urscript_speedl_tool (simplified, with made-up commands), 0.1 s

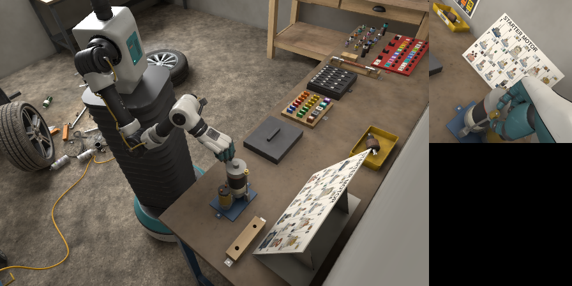R -36 766 639, 11 99 -6, 90 -13 -41, 9, tips 15 29 125, 15 64 126, 7 42 72, -10 40 65, -21 39 59. Base. Camera 970, -7 73 68, 100 10 0

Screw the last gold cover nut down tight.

speedl(in_tool([0.004, 0.001, -0.002, -0.01, 0.10, -1.61]), a=5)
rq_move(232)
set_thumb([0.000, 0.000, 0.000])
set_index([0.000, 0.000, 0.000])
set_middle([0.000, 0.000, 0.000])
set_ring([0.000, 0.000, 0.000])
set_little([0.000, 0.000, 0.000])
set_base([0.000, 0.000, 0.00])
